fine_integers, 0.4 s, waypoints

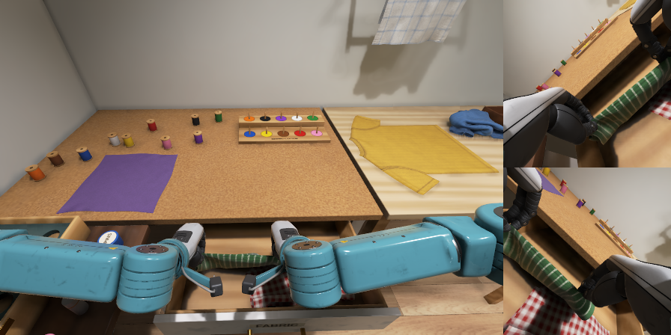R 463 -62 779, 10 0 -99, 99 2 10, 0, tips 9 51 121, 22 49 125, 4 63 124. L 458 122 777, 10 -1 -99, -99 -1 -10, 0, tips 21 -44 121, 20 -61 124, 6 -47 125. Base. Head 0 40. Camera 201 0 1260, 76 0 -64, 0 -100 0
46251,-6210,77876,21481,21937,1147,0,925,5123,12055,2175,4909,12490,360,6338,12442,45809,12191,77726,-21854,21600,-1206,0,2057,-4394,12135,2018,-6069,12400,567,-4705,12546,0,0,0,4,7005

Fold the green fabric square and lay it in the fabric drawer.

43129,-6336,75698,22183,22515,-321,0,1857,7196,10964,1891,3094,11558,408,5538,12128,42738,12335,75351,-22536,22143,216,0,1853,-6391,11139,2028,-4606,11827,506,-3679,11915,0,-14,0,8,7005
